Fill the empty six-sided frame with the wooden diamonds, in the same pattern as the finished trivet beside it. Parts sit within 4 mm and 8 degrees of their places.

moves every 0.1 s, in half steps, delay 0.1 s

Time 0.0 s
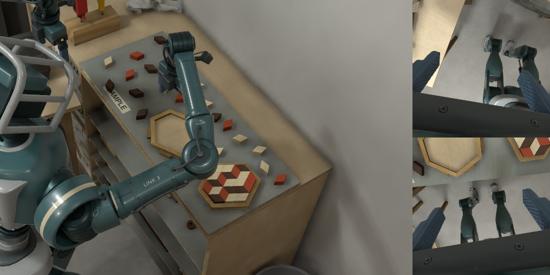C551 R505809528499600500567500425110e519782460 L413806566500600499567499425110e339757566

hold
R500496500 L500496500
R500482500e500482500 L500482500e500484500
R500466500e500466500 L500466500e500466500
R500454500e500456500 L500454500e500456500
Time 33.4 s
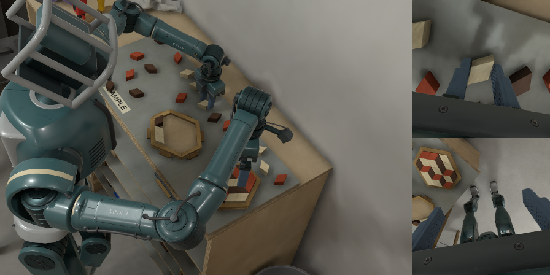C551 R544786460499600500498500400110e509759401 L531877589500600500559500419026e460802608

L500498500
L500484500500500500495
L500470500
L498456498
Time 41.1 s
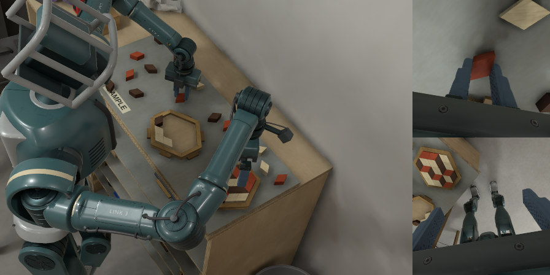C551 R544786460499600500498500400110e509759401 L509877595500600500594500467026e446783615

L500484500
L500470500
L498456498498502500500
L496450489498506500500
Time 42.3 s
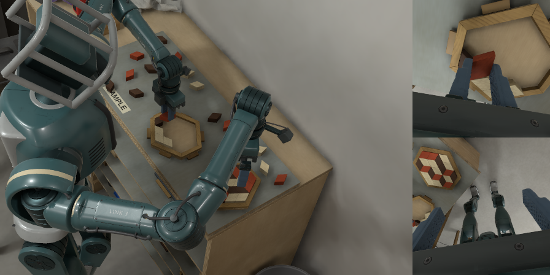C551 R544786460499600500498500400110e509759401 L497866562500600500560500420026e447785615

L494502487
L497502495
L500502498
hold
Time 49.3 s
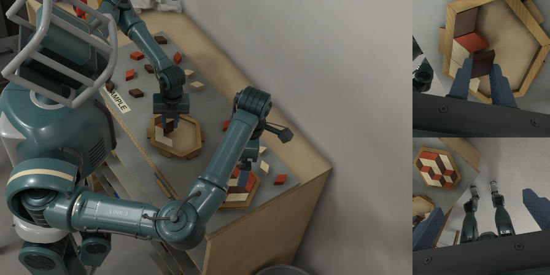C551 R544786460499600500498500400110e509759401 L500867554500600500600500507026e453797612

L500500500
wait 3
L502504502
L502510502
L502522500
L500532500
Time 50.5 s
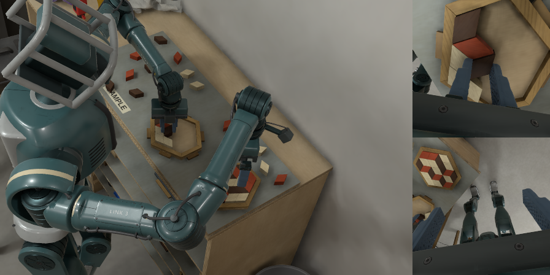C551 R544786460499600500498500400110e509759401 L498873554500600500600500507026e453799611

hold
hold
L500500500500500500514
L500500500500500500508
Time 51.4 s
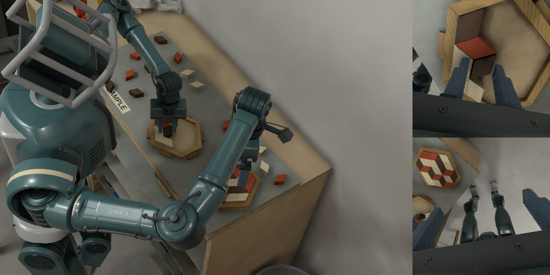C551 R544786460499600500498500400110e509759401 L498873554500600500600500507034e453798611

L502478500
L510476502500502502503
L541482512500504502500
L574492520500506500503
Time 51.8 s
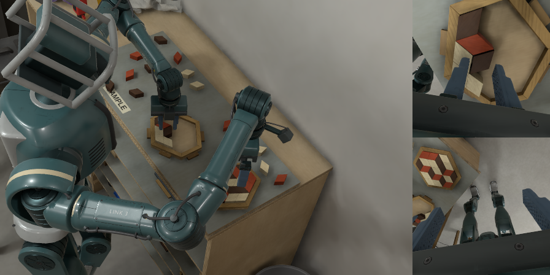C551 R544786460499600500498500400110e509759401 L499868554500600500600500507037e453797612

L601498525500510500500
L616498530500512500500
L622500531500514500500
L620502531498514500500
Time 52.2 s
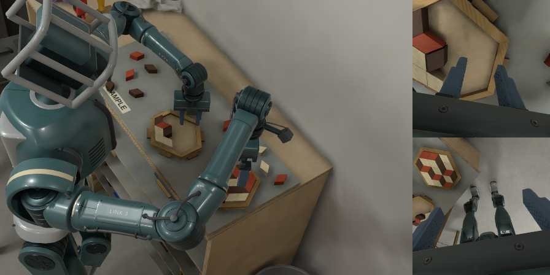C551 R544786460500600500498500400110e509759401 L519867559500600500600500500040e462804607

L613504529498512500500
L599504527500510498500
L568504519
L535504511502504498500
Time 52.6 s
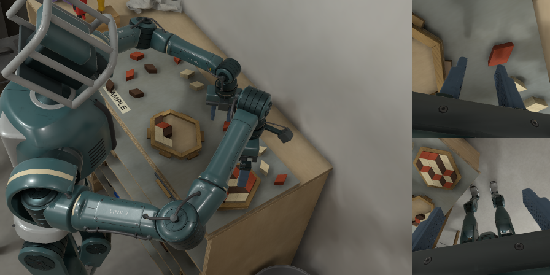C551 R544786460500600500498500400110e509759401 L544868565499600499600501491040e476810598

L513504505
hold
L502500500
hold
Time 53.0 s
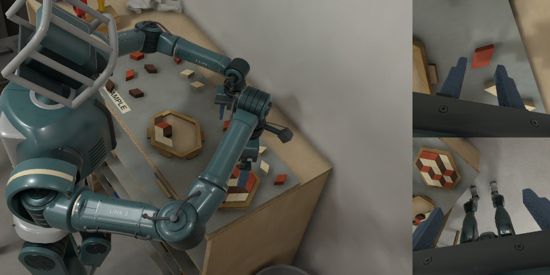C551 R544786460500600500498500400110e509759401 L548869566500600500599500489040e479810596

hold
hold
L500518500500502500500
L500536500
L498536500500502500500
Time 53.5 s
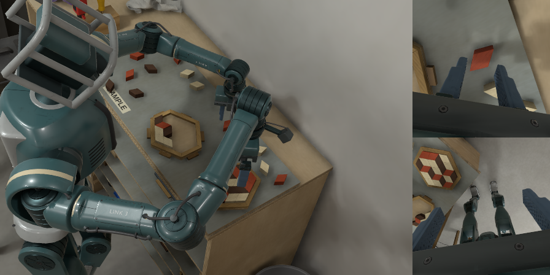C551 R544786460499600500498500400110e509759401 L548871567500600500599500488040e479811596

L500526502
L500514500
L500506500500500500481
hold
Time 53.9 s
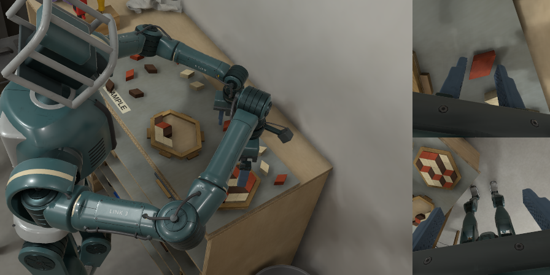C551 R544786460499600500498500400110e509759401 L548876566500600500599500487040e479813595

hold
hold
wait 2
L500498500
L500486500
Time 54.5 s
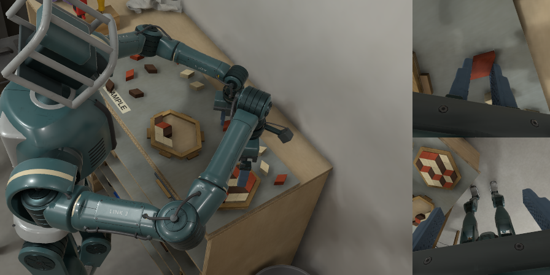C551 R544786460499600500498500400110e509759401 L548876567500600500599500487026e479813595

L500470500
L498458500500502500500
L491454496500506500500
L465466483498520500500
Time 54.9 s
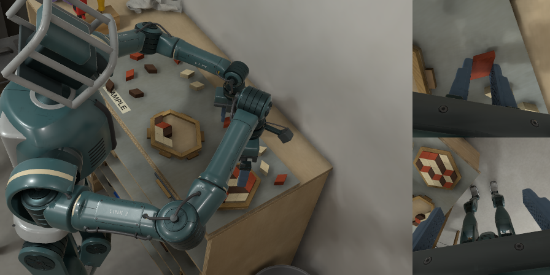C551 R544786460499600500498500400110e509759401 L548870567500600500599500487026e479811596

L434482473500536500500
L409496463500548500500
L396500456500556502500
L392502455500560502500
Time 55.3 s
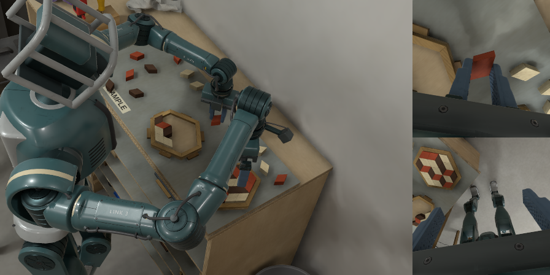C551 R544786460499600500498500400110e509759401 L535865561501600500593499464026e471807602

L390504455500560502500
L400508459500554502500
L411508463500548502500
L440506474500532502500
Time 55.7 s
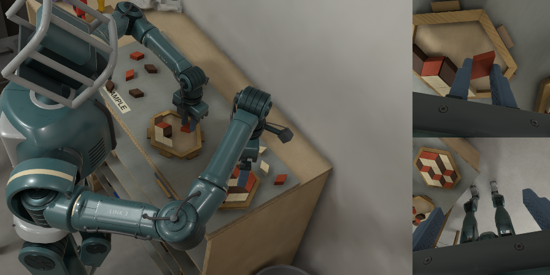C551 R544786460499600500498500400110e509759401 L512866552500600500569500428026e462802608

L468504488500518502500
L489504496
L496502497500502500500
hold
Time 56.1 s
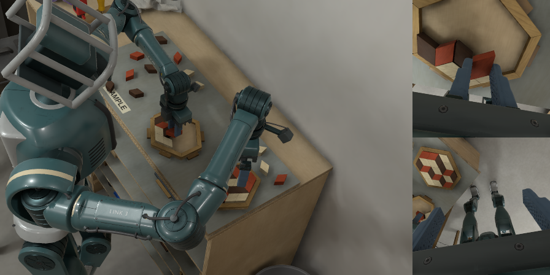C551 R544786460499600500498500400110e509759401 L504867549500600500556500417026e459801609

L500500500
hold
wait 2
L502504498
L502512498
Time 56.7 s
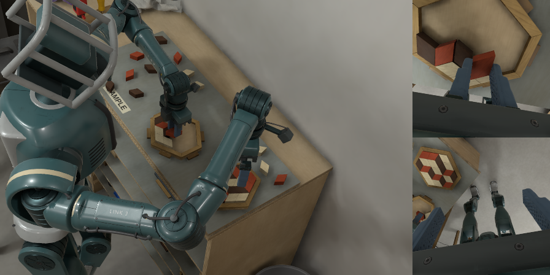C551 R544786460499600500498500400110e509759401 L503867549500600500556500417026e459801609

L502524498
L500532500
L496522499
L492508500
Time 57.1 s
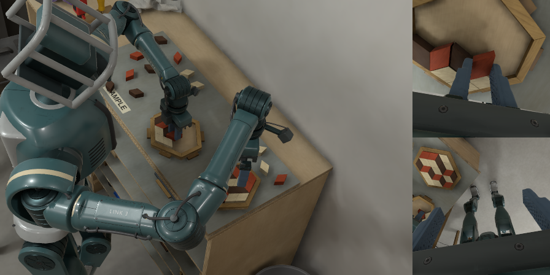C551 R544786460499600500498500400110e509759401 L504872548500600500556500417026e459803608

L490500500
L489500502
L494500501
hold
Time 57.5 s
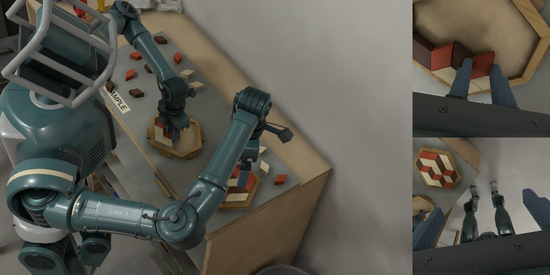C551 R544786460499600500498500400110e509759401 L502873548500600500557500418026e458803609

hold
hold
L500502500500500500515
L500502500500500500508
hold
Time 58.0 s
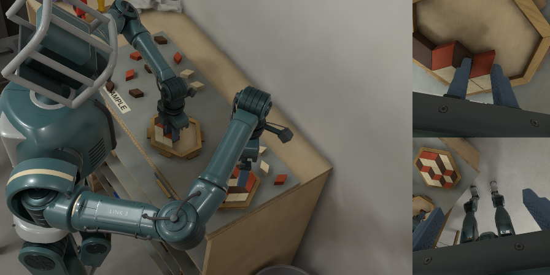C551 R544786460499600500498500400110e509759401 L502873549500600500557500418033e458803609

hold
L500496500
L500490500
L500482502
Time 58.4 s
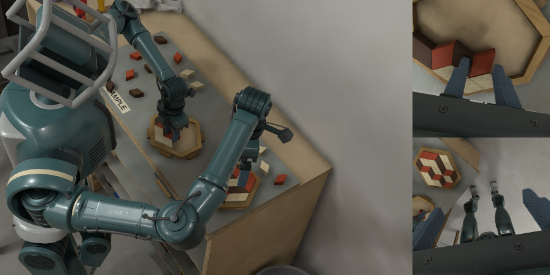C551 R544786460499600500498500400110e508759401 L502872548500600500556500417034e458802609

L502476502500498500500
L507478516500484500500
L513486539500464500500
L519494563500444500503
